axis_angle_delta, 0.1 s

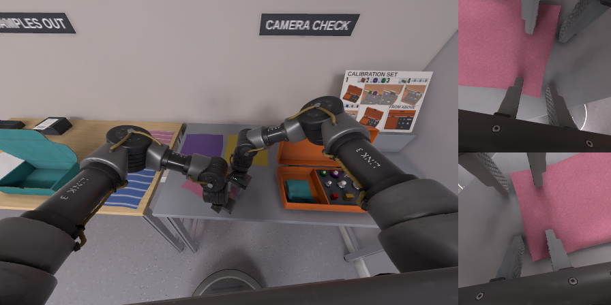R 492 -59 15, -16 17 -97, 61 79 4, 32. L 427 -11 15, 22 -11 -97, -60 -80 -4, 33. Base. Head -5 46. Camera 128 -7 661, 69 -6 -72, -9 -100 0

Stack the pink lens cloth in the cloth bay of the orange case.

right position: 0.0 0.1 -0.3; rotation: 0.73 -0.04 -0.68 0.7; gripper: 2.7
left position: 0.1 0.1 -0.2; gripper: 2.7
base: 0.0 0.0 0.0
